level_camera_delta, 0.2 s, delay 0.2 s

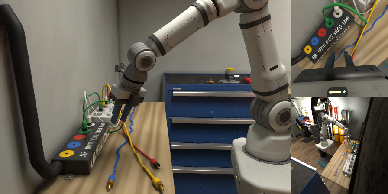R -90 257 709, -35 92 17, 70 13 70, 30. Camera 379, 0 25 97, 100 0 0

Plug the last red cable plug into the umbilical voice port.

R546505475475511477500
